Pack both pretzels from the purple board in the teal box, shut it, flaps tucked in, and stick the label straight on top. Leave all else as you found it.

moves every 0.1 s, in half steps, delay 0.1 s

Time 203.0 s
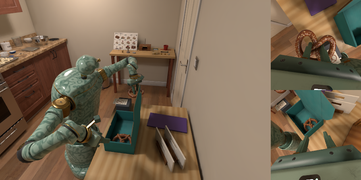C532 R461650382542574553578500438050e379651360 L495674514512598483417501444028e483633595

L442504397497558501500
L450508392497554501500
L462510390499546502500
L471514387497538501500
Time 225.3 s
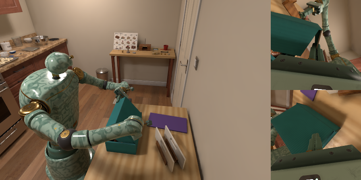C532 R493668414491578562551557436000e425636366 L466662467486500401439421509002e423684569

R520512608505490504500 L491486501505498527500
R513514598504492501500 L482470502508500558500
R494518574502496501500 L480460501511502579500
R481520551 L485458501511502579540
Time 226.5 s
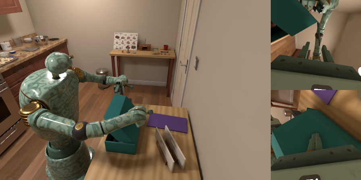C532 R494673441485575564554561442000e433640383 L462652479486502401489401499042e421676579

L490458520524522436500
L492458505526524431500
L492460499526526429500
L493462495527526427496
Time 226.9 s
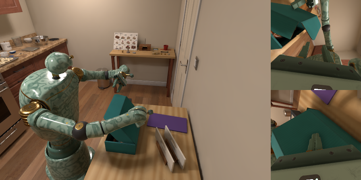C532 R494673440485575564553561442000e433640383 L461643483477528407445417489042e428664580

L496468488527524427500
L500476477526524429492
L503486463526524429500
L505492451526524429490
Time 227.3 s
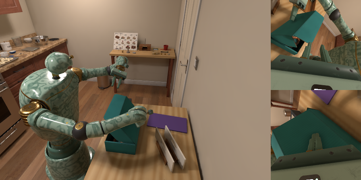C532 R494673441485575564554561442000e433640383 L461637479483556419409460491030e437649575

L506498443528524429500
L508500439526524429491
L509500435526524429500
L509500435526522429489
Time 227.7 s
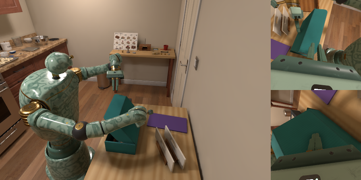C532 R494673440485575564553561442000e433640383 L463638467505575434401511506011e445636565

L507500428524522430500
L505502419521522437500
L497510405515514459500
L492516407508506479500
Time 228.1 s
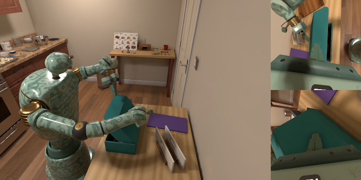C532 R494673441485575564554561442000e433640383 L465638451531577445419552527000e449623551

L492512442
L495504479
hold
hold
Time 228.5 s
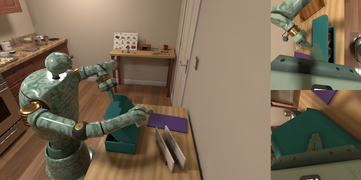C532 R494673441485575564554561442000e433640383 L464640441535577446422556529000e452620539

hold
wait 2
L498500499
hold
hold
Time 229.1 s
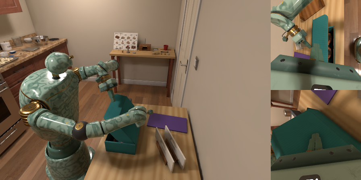C532 R494673440485575564554561442000e433640383 L464640441535577446422556529000e452621539

hold
R506500500 L493520502
R513500500500498500500 L489540502
L483544505
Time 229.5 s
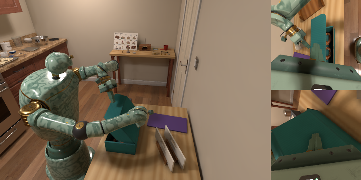C532 R495673440484575564554561442000e434640383 L463643441535577446422556529000e452621539

R499502502 L479536505
R491504501500500496500 L471538502
R487506501498500493500 L469544503500498500500e504530500
R484508503498500493500 L471548502
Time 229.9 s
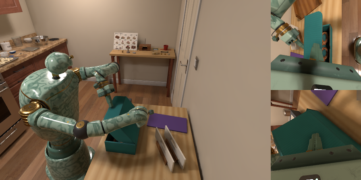C532 R494674441485575564555560442000e434640384 L459652441535576446422556529000e452626540

R484510503500500494500 L478548502
R485510501500500494500 L483544500
R487508501498500493500 L489538500
R489510502498500495500 L496530500
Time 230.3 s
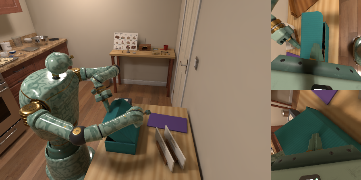C532 R492676441490576564558557442000e431643378 L454662442535576446422556528000e453632541

R491510501500500496500 L497522501
R493508502 L500512500
hold
hold
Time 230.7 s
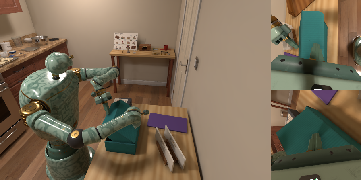C532 R491677441492577563560554441000e430645375 L453666442535577446422556529000e453635541

R495504502 L504516501500502500500
R495506502 L508534501500504500500
R496506500 L515536501
R496504500 L522530499
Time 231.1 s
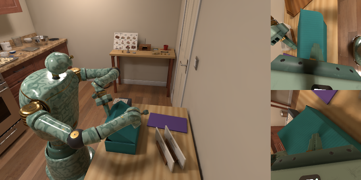C532 R490677441492577563560554441000e430645375 L454671442533576445423556530000e453639542

L526526499501500498500
R497504501 L529522498
L529518498
R497502501 L527514497
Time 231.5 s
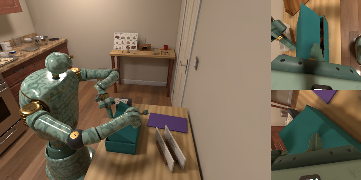C532 R490678441492577563560554441000e430646374 L458675441533576445423556531000e453642543

R497502501 L522510498
L518506498
L513502499
L509502499
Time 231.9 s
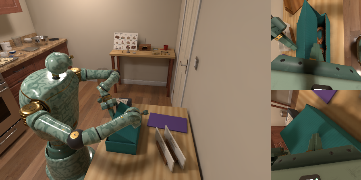C532 R490678441492577563560554441000e430646374 L462677441533576445423556531000e453643543

hold
hold
R496504500 L502508501
R493508502 L497516501
R491512501 L491518501
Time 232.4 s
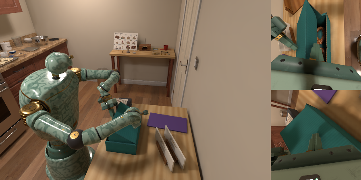C532 R490678441492577563560554441000e430646374 L462677441533576445423556531000e453644543

R491514501 L489518502
R491514501 L489518502
R491516501 L486514503
R491518501 L470498512
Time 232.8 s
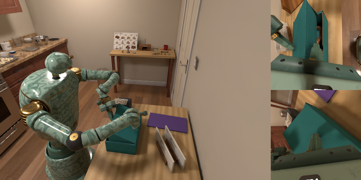C532 R489680441493577564560554441000e429647373 L459682441533576445423556531000e452646543

R490520503 L456478526
R490522503 L465450553
R493522502 L487430576
R495522502 L514428588
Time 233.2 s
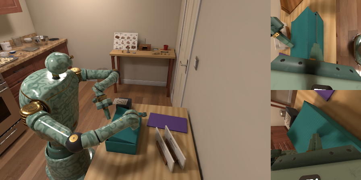C532 R488682442492577564560555441000e428649372 L452678447534576445423556530000e452643547

R495522502 L533438585
R496520500 L527462555
R497518501 L511484521
R497514501
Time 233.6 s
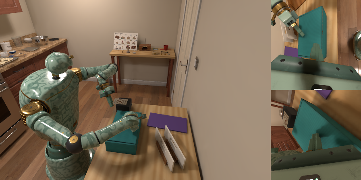C532 R487686442492577563560554441000e428651372 L456666463534576445423556530000e445638564

hold
hold
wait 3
L502498501
hold
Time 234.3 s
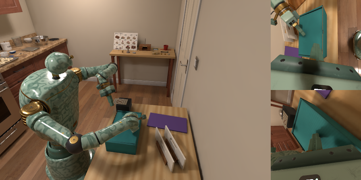C532 R487686442492577564560555441000e428651372 L456666463534576445423556530000e445637564

hold
hold
R495474496 L507498543494506493517
R490446486499498497500 L514496588486514486533
R478440462498496489500 L516494613483518483500
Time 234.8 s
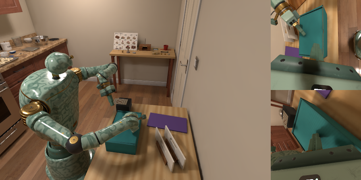C532 R487683441492577564560555441000e427648371 L458665469534574442425559531025e438640576

R464460431496494482500 L515496610484518481517
R457478407498494478500 L517498604485518484500
R455484402498492476500 L515496597484516486500
R454486406496492475500 L510496566489510490500
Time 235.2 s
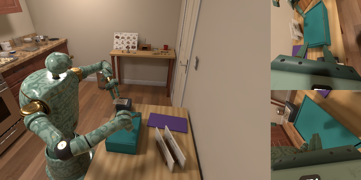C532 R481676428500579562568546442000e419647358 L461665489534563430436570532050e417642595

R454488406496492475500
R455488402498492478500
R455490402498492478500
R454486404496492475500
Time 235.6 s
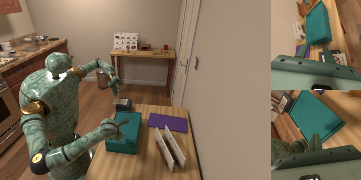C532 R471673405512579560579529446000e397645340 L462664497534557425441575531050e406641600

R452486405496492475500
R454486404496492475500
R454488404496492475500
R454486404496492475500
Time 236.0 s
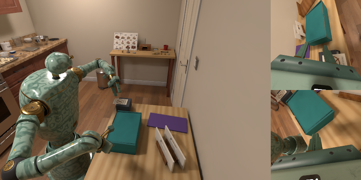C532 R462670388523577559585514449000e382644333 L462664498534557426441575531050e406641600

R458486412498492478500
R473492445499496487500
R490498481
hold
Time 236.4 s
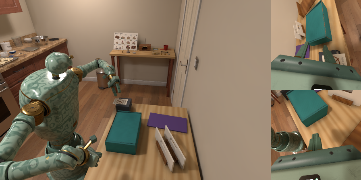C532 R454668371532574559588500453000e366640330 L462664497534558426441575531050e406641600

hold
hold
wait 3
R499498502
hold
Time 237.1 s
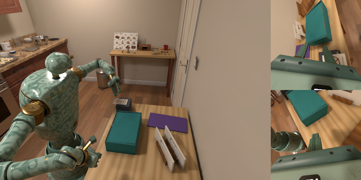C532 R454668371531574559588500453000e366640330 L462664498534558426441575531050e406641600

hold
R500500500
B499499504
B497496516
B495493533
